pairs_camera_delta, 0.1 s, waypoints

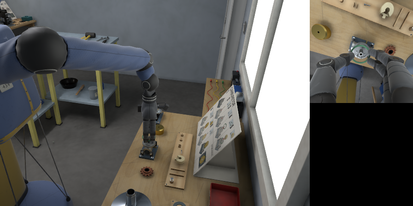R -28 142 1157, -2 87 50, 4 50 -87, 36, tips 0 -31 177, 15 27 179, -15 28 178. Base. Camera 810, 2 -87 -50

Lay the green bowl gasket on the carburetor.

position x=+1 y=+21 z=+9 rotation rx=+0.1 ry=+0.4 rz=+0.4 grip=-14 thumb thumb_x=+0 thumb_y=+5 thumb_z=-1 index index_x=+0 index_y=-4 index_z=-1 middle middle_x=+0 middle_y=-4 middle_z=-1 | base forward=-1 left=+0 turn_left=+0.0
